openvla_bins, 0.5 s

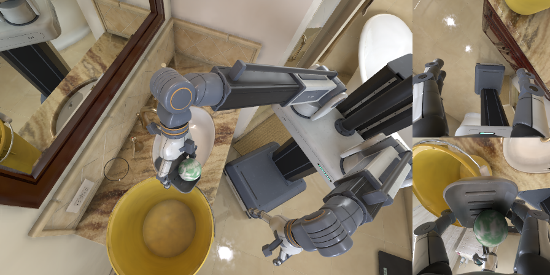R -77 90 515, -6 72 69, 48 -59 65, 76, tips 0 -47 145, 12 44 146, -12 48 147. L 179 293 576, -20 46 86, -45 -83 33, 126, tips 0 75 145, 12 -74 147, -12 -74 147. Camera 1736, 9 -42 -90

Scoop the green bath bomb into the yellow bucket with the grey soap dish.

115 215 119 113 99 146 123 128 128 128 128 128 128 128 128 128 128 128 128 128 128 128 255 128 128 128 128 128 128 128 128 128
